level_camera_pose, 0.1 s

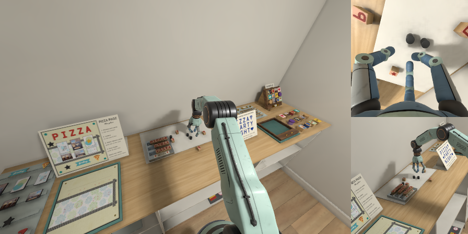R 147 669 666, -1 100 -1, -37 0 93, 31, tips 0 -44 146, 12 6 146, -12 7 147. Base. Camera 736, 0 62 79, 100 0 0
R537667416499600499463500593031t500500500i500500500m500500500 B500500500

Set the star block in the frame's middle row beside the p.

R550668423499600500462499593031m499500500
